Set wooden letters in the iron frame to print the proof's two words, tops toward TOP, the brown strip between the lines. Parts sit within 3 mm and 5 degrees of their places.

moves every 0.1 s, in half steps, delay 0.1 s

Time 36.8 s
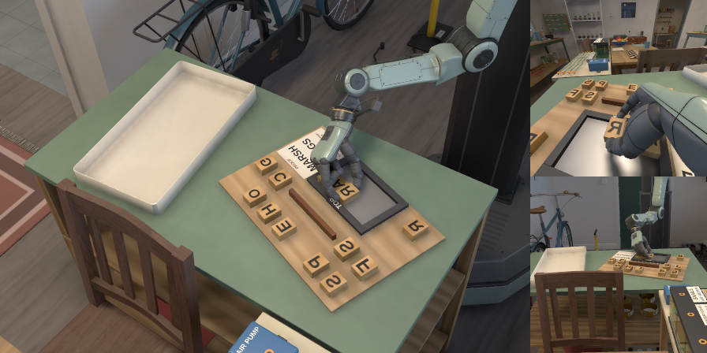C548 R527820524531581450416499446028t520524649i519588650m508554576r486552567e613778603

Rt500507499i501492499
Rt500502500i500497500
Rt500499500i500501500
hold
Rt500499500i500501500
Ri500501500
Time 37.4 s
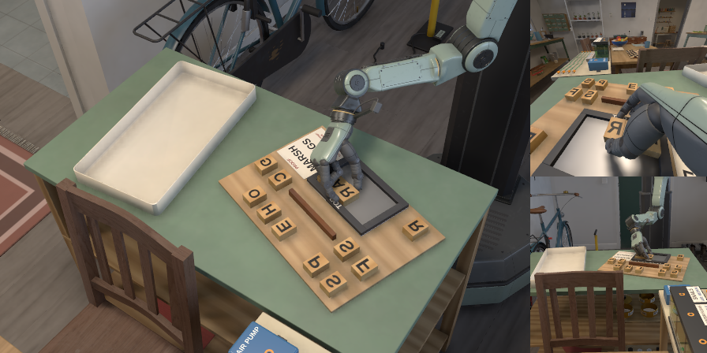C548 R527820524531581450416499446031t519522649i519590650m508554576r486552567e613778602

Rt500497500i500503500
Rt500496500i500504500
Rt500497500i500502500m500499504r500498504
Rm500498508r500497507
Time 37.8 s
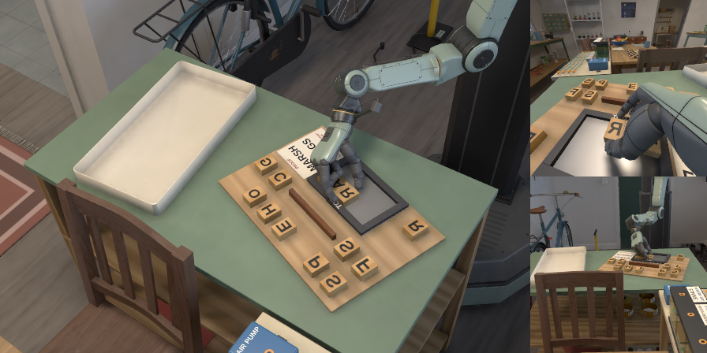C548 R527820524531581450416499446036t519519649i519593650m508554577r487551568e613778602

Rm500498509r500497508
Rm500500507r500499507
Rm500501506r500500505
Rr500500503
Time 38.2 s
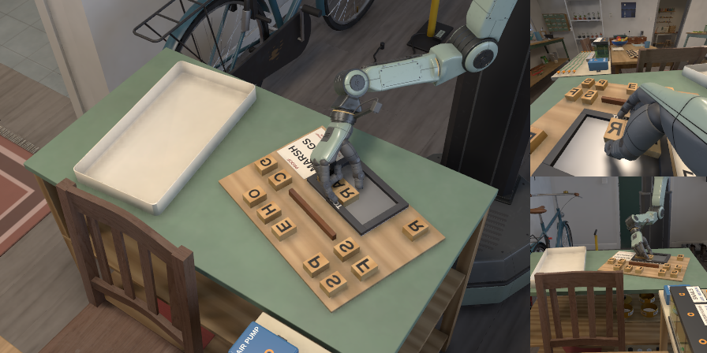C548 R527820524531581450416499446035t519519649i519593650m508552587r487549578e613778602

Rr500500502
R500498500
R500486500
R501474494t500499500i500501500
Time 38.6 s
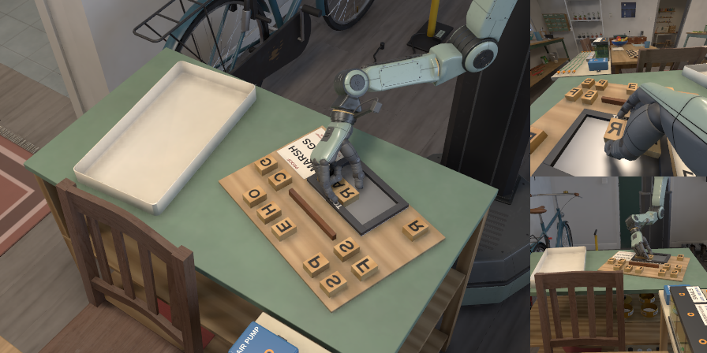C548 R527819524531581450416499446036t519518649i519593650m508553589r487549579e613778602

R500468467
R500468436
R497478418
R498492412
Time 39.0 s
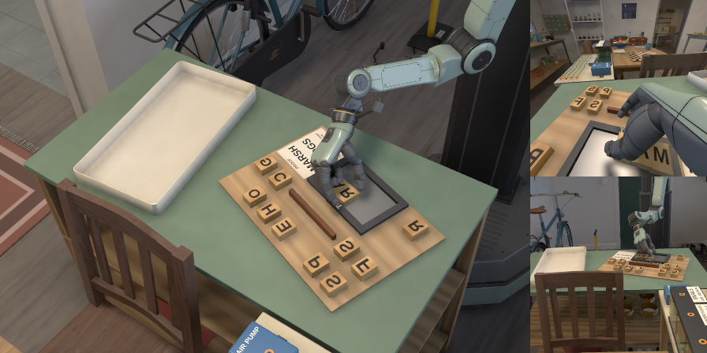C548 R527813512531581450416499446037t519518649i519594650m508553589r487549579e609776598

R497498411500502500500
R497500414
R500502425
R499504441
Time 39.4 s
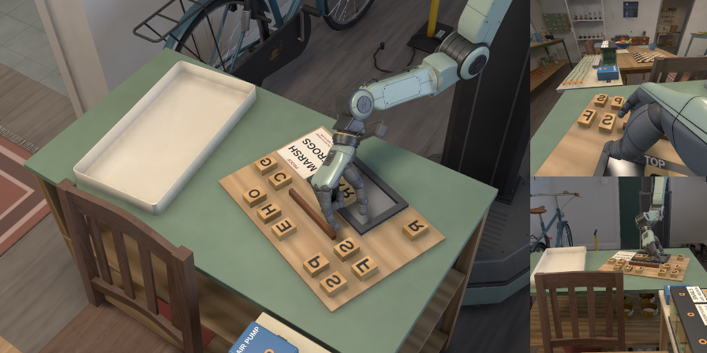C548 R526813493531581450415500447037t519518649i519594650m508553589r487549579e603773589

R499502468499502502500
hold
R502500501
hold
